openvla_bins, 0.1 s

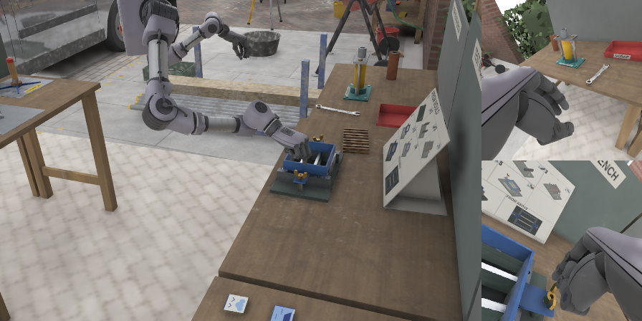R 208 5 1522, 33 89 32, 80 -8 -59, 0, tips 21 44 80, 20 46 124, 5 43 74, -11 40 66, -27 38 59. L 15 -507 2237, 28 94 21, -82 35 -45, 20, tips 16 -30 124, 22 -65 125, 5 -64 126, -12 -65 122, -32 -65 109. Base. Camera 890, -3 -87 -50

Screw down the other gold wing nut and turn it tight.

129 133 131 128 129 128 0 128 128 128 128 128 128 128 128 128 128 128 128 128 128 128 128 128 128 128 128 128 53 128 128 128 128 128 128 128 128 128 128 128 128 128 128 128 128 128 128
